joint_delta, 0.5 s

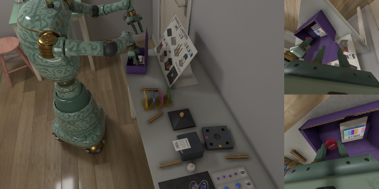R joints 89 4 -109 75 94 -81 113, 530 6 853, 25 -5 -97, 19 98 0, 36. L joints 47 38 -29 93 100 -96 4, 567 215 954, 30 -52 -80, 81 58 -7, 41. Torso joints 332. Base. Camera 484 -1363 1986, 3 68 -73, 99 -9 -4

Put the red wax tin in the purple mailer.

R431480487427433556463497 L576441537277626446196492 B500500500
